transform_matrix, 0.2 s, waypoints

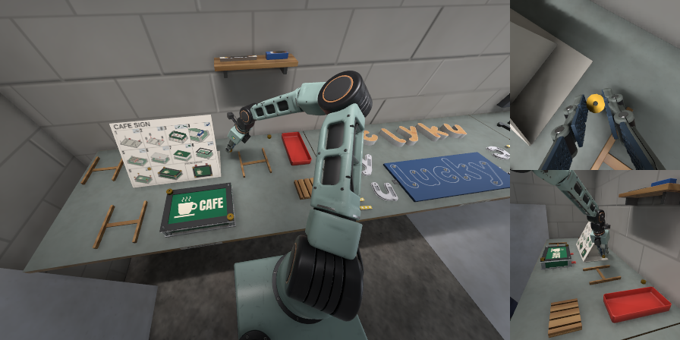R 666 155 80, 32 36 -87, 76 -65 1, 24. Base. Head -8 50. Camera -4 124 690, 63 -9 -77, -15 -99 0
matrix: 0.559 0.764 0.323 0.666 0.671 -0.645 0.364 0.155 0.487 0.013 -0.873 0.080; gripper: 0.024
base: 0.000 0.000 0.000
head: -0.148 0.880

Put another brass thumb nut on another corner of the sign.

matrix: 0.431 0.869 0.243 0.611 0.762 -0.495 0.418 0.161 0.483 0.005 -0.875 0.094; gripper: 0.000
head: -0.133 0.872
